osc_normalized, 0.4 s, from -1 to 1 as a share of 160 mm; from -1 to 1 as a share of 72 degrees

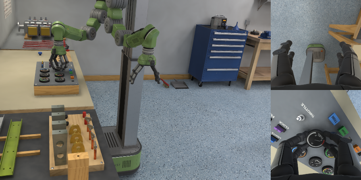R 431 164 92, 0 0 -100, -73 68 0, 38, tips 20 -27 145, 18 27 146, -18 27 146, -18 -28 146. L 5 633 168, 0 0 -100, 100 -3 0, 126, tips 18 74 147, 18 -74 147, -18 -74 147, -18 74 147. Base. Camera 486 1888 647, -30 -88 -37, -95 29 9

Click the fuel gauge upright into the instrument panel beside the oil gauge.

[-0.004, 0.000, -0.052, 0.000, 0.000, 0.000, 0.37, 0.007, -0.241, 0.117, -0.019, 0.334, 0.208, -0.019, 0.341, 0.208, -0.019, -0.336, 0.202, 0.000, 0.000, 0.000, 0.000, 0.000, 0.000, -1.00, 0.000, 0.000, 0.000, 0.000, 0.000, 0.000, 0.000, 0.000, 0.000, 0.000, 0.000, 0.000, 0.000, 0.000, 0.000]
